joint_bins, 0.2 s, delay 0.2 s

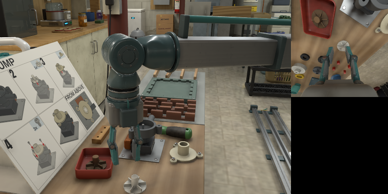R joints -34 94 244 244 0 -93 -86, 833 534 75, 0 0 -100, -86 -50 0, 36. Torso joints 514. Base. Camera 678 1035 407, 20 -92 -35, -98 -21 0

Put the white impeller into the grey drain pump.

128 128 128 128 128 128 128 94 128 128 128 128
